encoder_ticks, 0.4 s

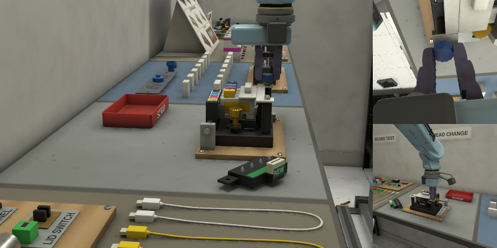R joints 6 1 0 126 -17 63 -118, 385 -34 961, 0 0 -100, 100 9 0, 20. Torso joints 398. Base. Camera 406 961 1141, 13 -95 -27, -99 -14 -1
2121,2057,2051,3478,1858,2762,702,20,398,0,0,2048

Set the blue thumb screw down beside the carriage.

2131,2064,2052,3464,1854,2770,247,12,398,0,0,2048
